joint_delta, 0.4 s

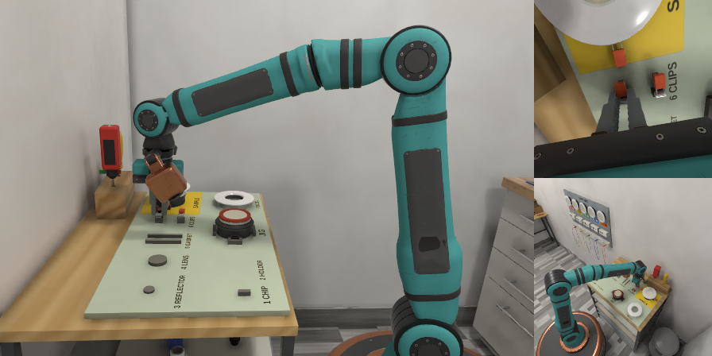R joints 2 7 104 0 69 -109, 709 -26 42, 0 0 -100, -96 -29 0, 13. Camera 309 818 418, 16 -94 -30, -98 -18 6

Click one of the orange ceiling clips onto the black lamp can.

R517442526500531483487
